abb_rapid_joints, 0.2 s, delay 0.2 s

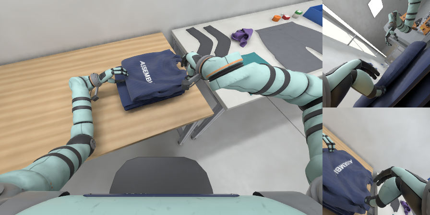R joints 65 55 -51 135 61 -103 107, 479 -91 1002, 31 12 -94, 93 17 33, 40, tips 13 13 104, 18 66 105, 3 66 105. L joints 34 12 24 72 126 -102 -49, 556 183 882, 30 -78 -55, -20 52 -83, 29, tips 13 -20 104, 18 -61 105, 4 -62 105. Torso joints 224. Base. Head 0 53. Camera 141 0 1329, 48 0 -88, 0 -100 0
T_ROB_R: MoveAbsJ [65.2,54.6,-50.6,135.3,61.2,-103.2,107.3], vmax, fine, tool0;
T_ROB_R: g_MoveTo 40.2;
T_ROB_R: Set_thumb [12.9,12.8,104.1];
T_ROB_R: Set_index [17.8,65.7,105.2];
T_ROB_R: Set_middle [3.2,65.6,105.0];
T_ROB_L: MoveAbsJ [33.7,11.8,23.7,72.4,126.0,-102.1,-49.5], vmax, fine, tool0;
T_ROB_L: g_MoveTo 29.2;
T_ROB_L: Set_thumb [12.6,-19.8,103.8];
T_ROB_L: Set_index [17.5,-61.4,105.4];
T_ROB_L: Set_middle [3.7,-61.6,105.5];
Set_torso [224.2];
Set_base [0.0,0.0,0.0];
Set_head [0.0,52.7];

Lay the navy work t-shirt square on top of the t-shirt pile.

T_ROB_R: MoveAbsJ [65.2,54.6,-50.5,135.2,61.3,-103.1,107.2], vmax, fine, tool0;
T_ROB_R: g_MoveTo 40.0;
T_ROB_R: Set_thumb [12.7,12.1,104.1];
T_ROB_R: Set_index [17.9,65.6,105.2];
T_ROB_R: Set_middle [3.0,65.7,104.7];
T_ROB_L: MoveAbsJ [34.1,12.6,18.8,71.4,125.6,-96.1,-53.0], vmax, fine, tool0;
T_ROB_L: g_MoveTo 37.2;
T_ROB_L: Set_thumb [12.7,-12.3,104.8];
T_ROB_L: Set_index [17.5,-61.5,106.0];
